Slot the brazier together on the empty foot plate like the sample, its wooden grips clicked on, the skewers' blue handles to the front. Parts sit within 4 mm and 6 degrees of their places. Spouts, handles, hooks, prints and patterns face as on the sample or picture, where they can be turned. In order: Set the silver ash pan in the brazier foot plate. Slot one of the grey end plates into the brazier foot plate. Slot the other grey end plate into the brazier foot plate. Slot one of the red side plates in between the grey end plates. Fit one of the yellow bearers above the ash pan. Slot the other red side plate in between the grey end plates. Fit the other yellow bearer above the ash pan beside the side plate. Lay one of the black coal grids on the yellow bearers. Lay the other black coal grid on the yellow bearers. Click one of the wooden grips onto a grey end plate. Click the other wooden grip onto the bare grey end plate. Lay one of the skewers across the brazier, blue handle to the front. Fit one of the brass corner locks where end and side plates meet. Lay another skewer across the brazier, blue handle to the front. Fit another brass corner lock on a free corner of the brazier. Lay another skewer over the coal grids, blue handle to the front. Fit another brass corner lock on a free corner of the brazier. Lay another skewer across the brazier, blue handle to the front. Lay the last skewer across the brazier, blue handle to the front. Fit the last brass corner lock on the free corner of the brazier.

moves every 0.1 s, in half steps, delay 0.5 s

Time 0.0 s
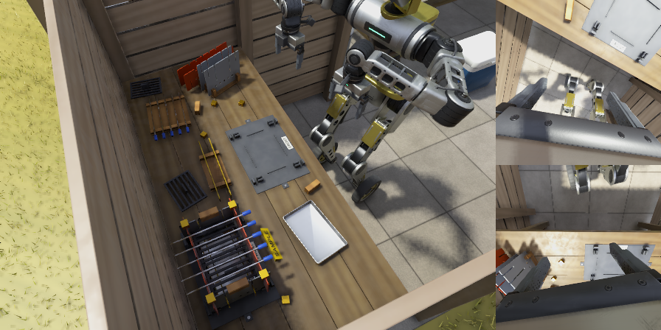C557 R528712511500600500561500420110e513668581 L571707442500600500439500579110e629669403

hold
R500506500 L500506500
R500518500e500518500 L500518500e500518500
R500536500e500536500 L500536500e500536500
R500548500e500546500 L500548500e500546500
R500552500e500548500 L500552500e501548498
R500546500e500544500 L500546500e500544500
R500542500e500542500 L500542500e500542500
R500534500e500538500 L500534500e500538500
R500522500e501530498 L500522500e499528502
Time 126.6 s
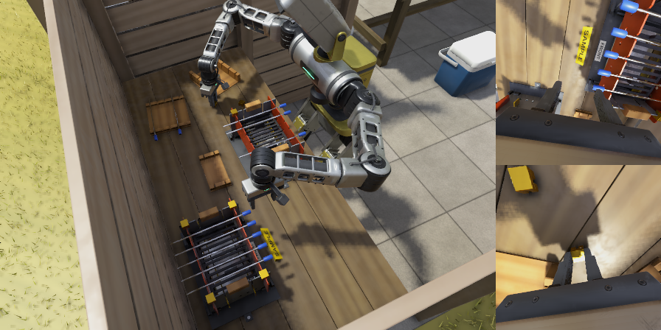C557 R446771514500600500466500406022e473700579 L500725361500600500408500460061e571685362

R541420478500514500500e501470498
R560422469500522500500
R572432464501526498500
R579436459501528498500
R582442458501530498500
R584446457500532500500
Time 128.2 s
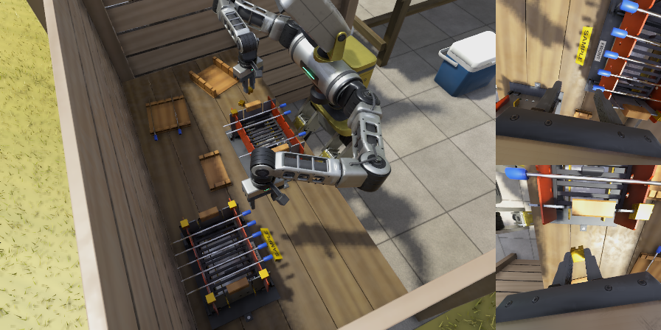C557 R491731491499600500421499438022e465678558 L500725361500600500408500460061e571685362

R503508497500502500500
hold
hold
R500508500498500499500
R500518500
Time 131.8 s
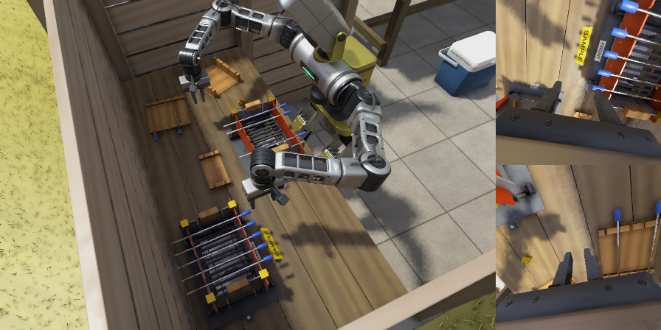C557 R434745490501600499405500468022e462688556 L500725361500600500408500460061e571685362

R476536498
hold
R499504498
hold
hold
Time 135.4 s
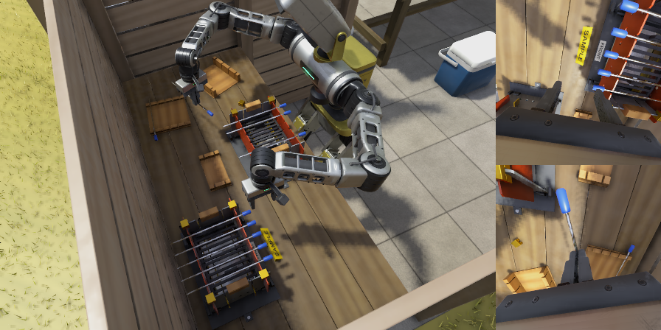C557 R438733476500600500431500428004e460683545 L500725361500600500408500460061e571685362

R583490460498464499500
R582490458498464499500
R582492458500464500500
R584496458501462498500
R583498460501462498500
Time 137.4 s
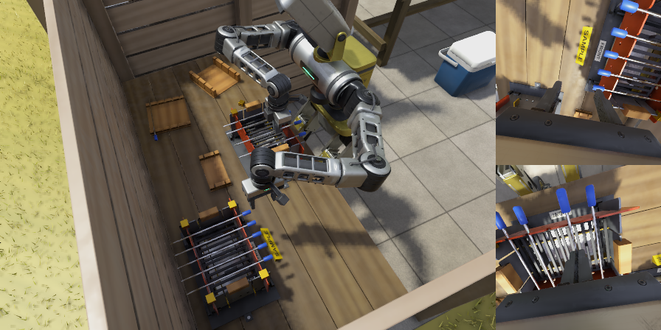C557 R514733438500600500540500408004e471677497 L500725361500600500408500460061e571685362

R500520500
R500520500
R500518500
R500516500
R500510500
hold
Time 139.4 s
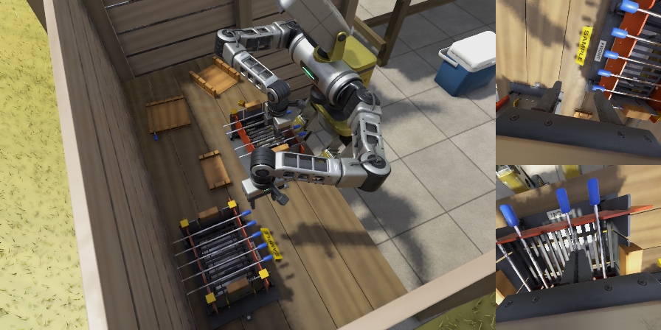C557 R514739438500600500540500408004e471680496 L500725361500600500408500460061e571685362

R484448506499506502500
R454440517499516504500
R426450528497528503491
R408472533496534505500
R401492537498536506500e474492572
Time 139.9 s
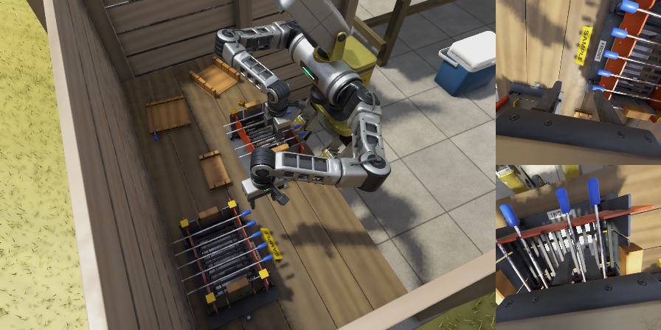C557 R514738438500600500540500408022e471680496 L500725361500600500408500460061e571685362

R397504536498538508500
R397510536496538507500
R397514536495538505500
R397516536494538507500
R397518536494538507500
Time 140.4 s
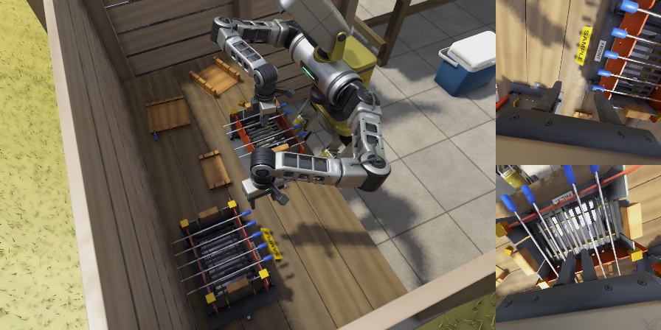C557 R500726444497600499522499403013e467674508 L500725361500600500408500460061e571685362

R397522536494538507500
R397524536495538505500
R399524537493538504500
R397526536492538506500e498512537
R397528536492536506500
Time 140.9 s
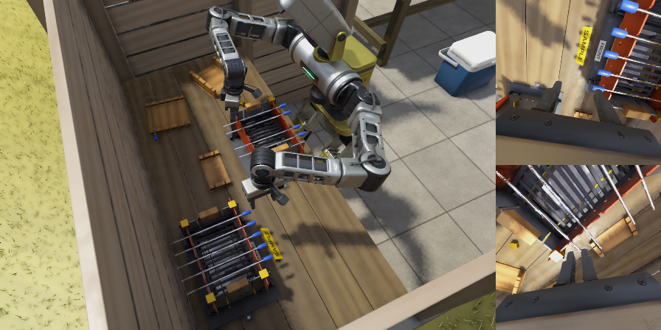C557 R471729454490599497487496401013e462677526 L500725361500600500408500460061e571685362

R397528536492536506500
R399532537490538506500
R399534537490538506500
R399534537490536506500
R399538535490536506500
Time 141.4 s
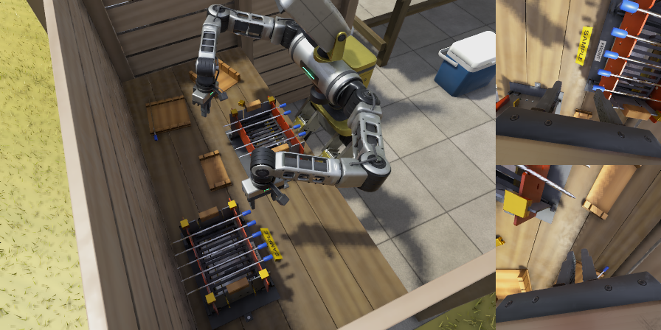C557 R443735464485599495453489413013e460682538 L500725361500600500408500460061e571685362

R399540535488536505500
R402542533488534505500
R404548532489532503500
R409554529489532503500
R427552524491526504500
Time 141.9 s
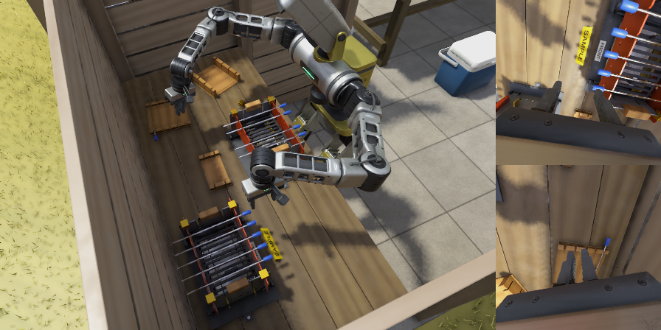C557 R416744474478597494427479435013e459688542 L500725361500600500408500460061e571685362

R455546515493516504500
R476532504497508503500
R492514500
hold
hold
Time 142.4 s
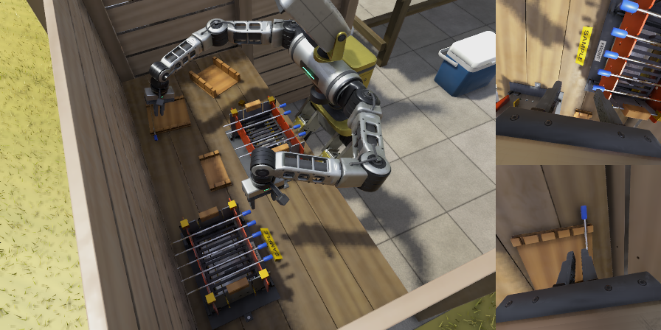C557 R389757484473596492411472464013e458697536 L500725361500600500408500460061e571685362

hold
hold
hold
R501500498
hold
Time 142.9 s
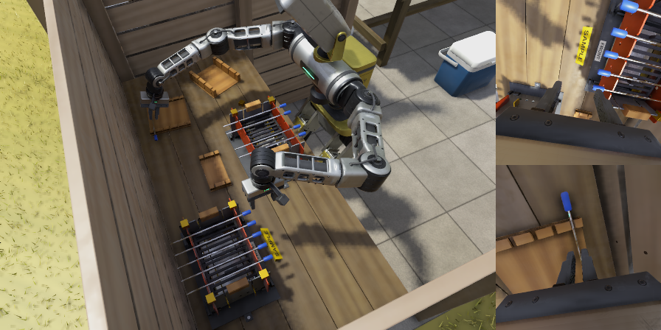C557 R383764486471595492409469473013e458702531 L500725361500600500408500460061e571685362

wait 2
R496512499498500499500
R492526498
R490532497
R490530497
R492524498
R495518496
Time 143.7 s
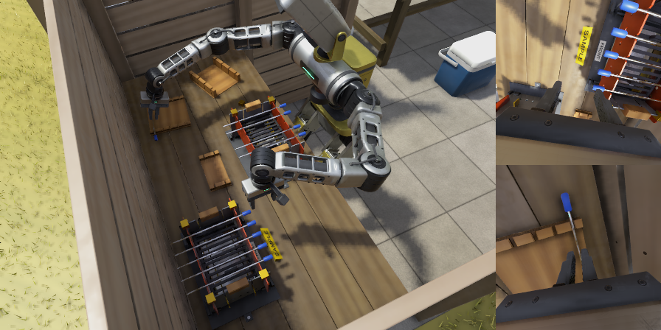C557 R383764486470595491409469472013e458702531 L500725361500600500408500460061e571685362

R496508499
hold
hold
R500504500500500500487
hold
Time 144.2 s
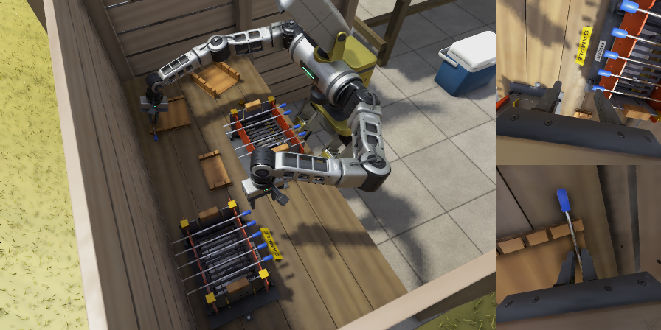C557 R380771485471595491409469473013e459707525 L500725361500600500408500460061e571685362

hold
hold
R500500500
R502482501
R506456502
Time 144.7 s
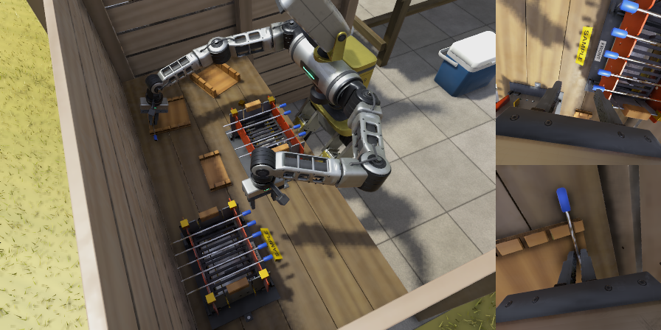C557 R380771485471595491409469473004e459707524 L500725361500600500408500460061e571685362

R510426501500498500500
R519410497501494498500
R542410489503484497500
R567420481505474495500
R585436476505468495500
R592446473504466495500
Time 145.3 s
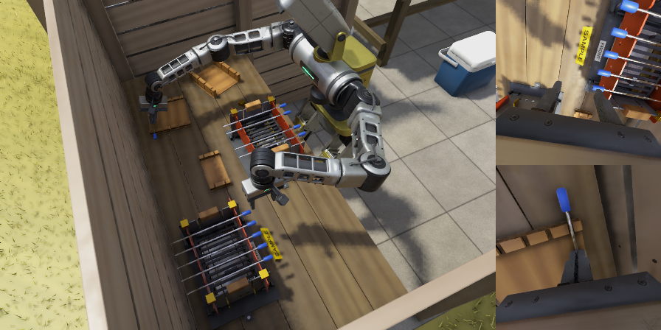C557 R380767485471595491409469473004e458705526 L500725361500600500408500460061e571685362

R597456472504464495500e507468537
R599462471504464493500
R599468471504464493500
R599470471502462494500
R599474471501462496500
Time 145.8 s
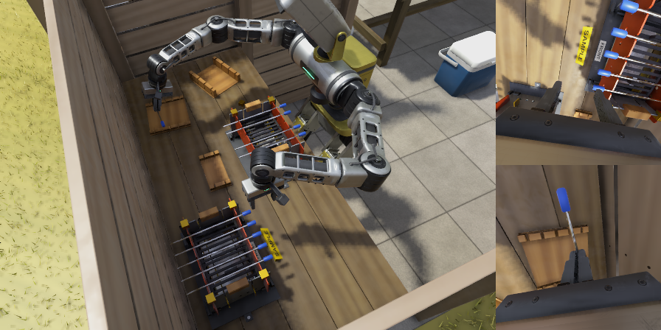C557 R392747482474596489413472459004e458692539 L500725361500600500408500460061e571685362

R599476471501462496500
R598478468501462496500
R597480470501464496500
R597484470499464496500
R599486471499462496500e501486488
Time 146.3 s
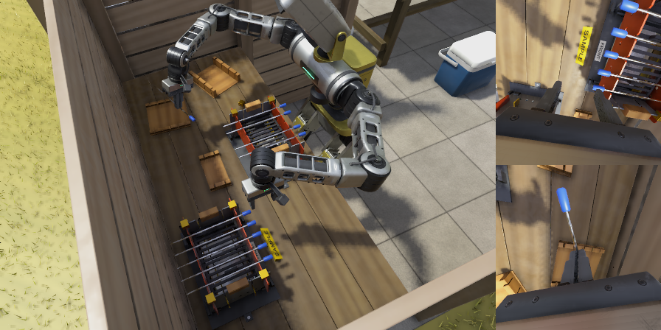C557 R420735474483597485433477429004e460686548 L500725361500600500408500460061e571685362

R597486472499462498500
R597486472497464497500
R597490470497464497500
R597492470496464499500
R597494470494464498500
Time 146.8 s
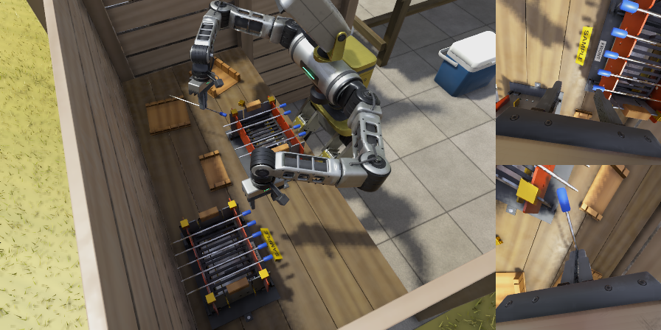C557 R447729466492598481461479410004e461683548 L500725361500600500408500460061e571685362

R597496472494464498500
R597500472494464498500e501488457
R597504472494464498500e503490449
R597512472494464500500
R590520473492466500500
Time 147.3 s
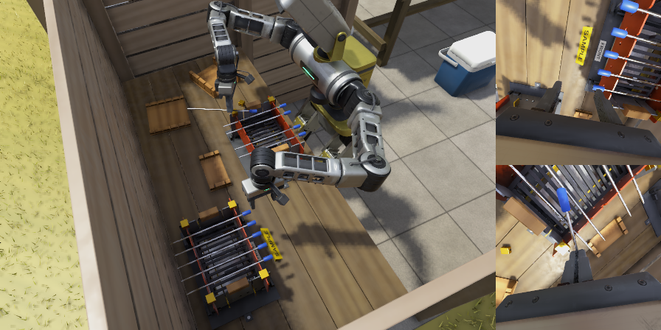C557 R471726459500597478490478403004e461680541 L500725361500600500408500460061e571685362

R565526480494476500500
R540528490496486499500
R518518496498492499500
R504506499
hold
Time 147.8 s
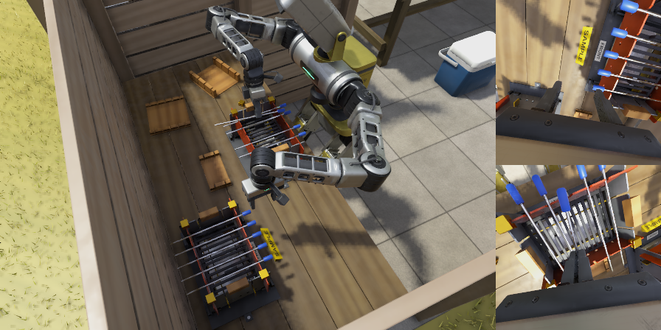C557 R500727451509596474526472408004e461679528 L500725361500600500408500460061e571685362

hold
R498508499
R497514497498502499500
R499520498
R498520499
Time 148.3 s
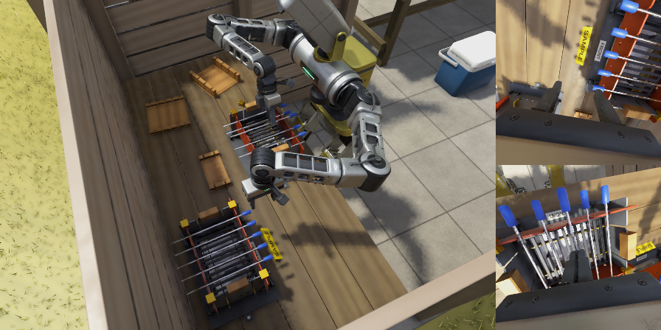C557 R510732448513595472538469413004e461681521 L500725361500600500408500460061e571685362

R500520500
R500518500
R500510500
hold
hold
R500502500500500500510
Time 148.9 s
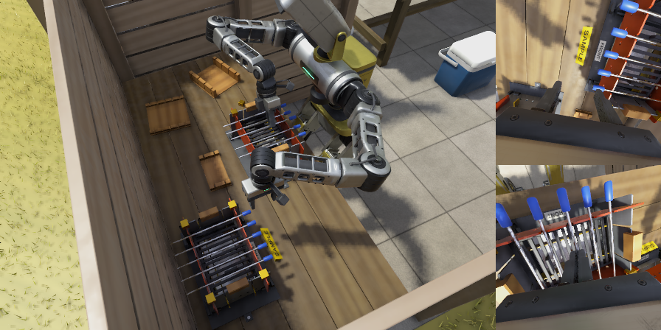C557 R510736447513595471538469413004e461683521 L500725361500600500408500460061e571685362

hold
hold
hold
R500488500
R500468500
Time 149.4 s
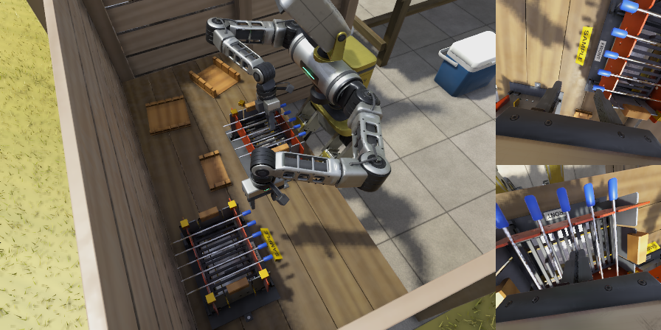C557 R510738447513595471537468413004e460685521 L500725361500600500408500460061e571685362

R492448512504496501500
R483438533508490502500
R472446559512482503528
R462468581517474505500e497488564
R456490594519470505500
